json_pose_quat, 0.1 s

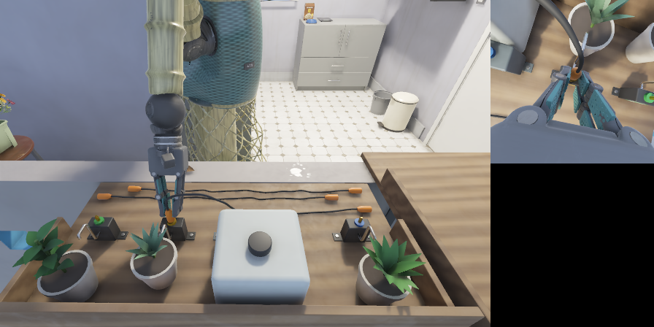R 628 -618 94, 37 -32 -87, -65 -76 0, 17. Camera 1051 -733 559, -59 49 -64, 64 77 0
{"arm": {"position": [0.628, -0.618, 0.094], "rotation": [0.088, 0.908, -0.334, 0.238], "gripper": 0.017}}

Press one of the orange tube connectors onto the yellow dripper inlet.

{"arm": {"position": [0.629, -0.619, 0.077], "rotation": [0.079, 0.913, -0.334, 0.222], "gripper": 0.000}}
